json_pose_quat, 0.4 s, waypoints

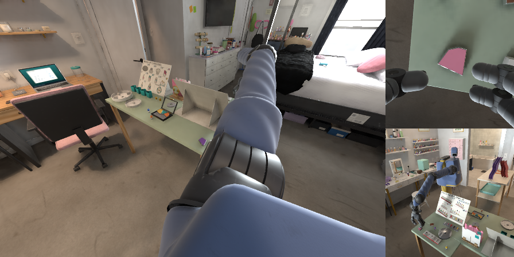R 127 -1246 861, 0 -2 -100, 100 -7 0, 50, tips 0 -37 160, 15 35 162, -15 36 162. Base. Head -66 39. Camera 87 -90 1375, 32 -70 -64, -91 -41 0
{"arm": {"position": [0.127, -1.246, 0.861], "rotation": [0.007, 0.730, 0.683, -0.009], "gripper": 0.050, "thumb": [0.000, -0.037, 0.160], "index": [0.015, 0.035, 0.162], "middle": [-0.015, 0.036, 0.162]}, "base": [0.000, 0.000, 0.000], "head": [-1.150, 0.681]}

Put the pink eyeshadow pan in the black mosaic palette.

{"arm": {"position": [0.125, -1.253, 0.855], "rotation": [-0.003, 0.741, 0.672, -0.003]}, "base": [0.000, 0.000, 0.001], "head": [-1.144, 0.681]}
